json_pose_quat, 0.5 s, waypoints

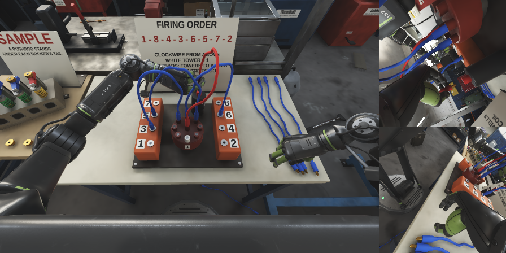R 279 -321 911, 1 -1 -100, 0 100 -1, 40, tips 15 19 124, 24 74 125, 6 74 125, -10 40 66, -21 39 59. L 524 -35 1053, 49 -85 -19, 86 50 1, 8, tips 15 -32 124, 25 -55 125, 7 -55 125, -10 -43 56, -22 -42 51. Base. Head 0 57. Camera 93 -2 1428, 54 0 -84, 0 -100 0
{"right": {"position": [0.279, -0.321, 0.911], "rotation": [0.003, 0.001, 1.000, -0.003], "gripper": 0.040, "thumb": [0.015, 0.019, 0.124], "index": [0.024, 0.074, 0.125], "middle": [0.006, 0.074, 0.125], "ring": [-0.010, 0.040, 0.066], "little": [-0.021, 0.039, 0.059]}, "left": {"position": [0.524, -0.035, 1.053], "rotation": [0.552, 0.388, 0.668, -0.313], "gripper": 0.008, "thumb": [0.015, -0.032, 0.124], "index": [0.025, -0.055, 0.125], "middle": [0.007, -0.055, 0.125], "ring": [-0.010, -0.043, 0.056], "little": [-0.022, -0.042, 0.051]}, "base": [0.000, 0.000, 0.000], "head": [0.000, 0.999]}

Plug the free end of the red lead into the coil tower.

{"right": {"index": [0.024, 0.075, 0.125]}, "left": {"position": [0.524, -0.035, 1.027], "gripper": 0.000, "thumb": [0.022, -0.076, 0.098], "index": [0.019, -0.031, 0.112], "middle": [0.004, -0.033, 0.110], "little": [-0.021, -0.041, 0.052]}}
